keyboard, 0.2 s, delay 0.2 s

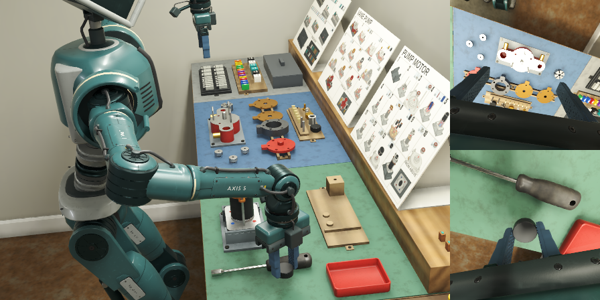R 67 791 999, 1 100 0, 82 0 57, 37. L -109 543 1814, 0 100 0, -16 0 99, 110. Base. Camera 845, -3 45 89, 100 8 0

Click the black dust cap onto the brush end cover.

R> a13 r29 w33 q2 x37
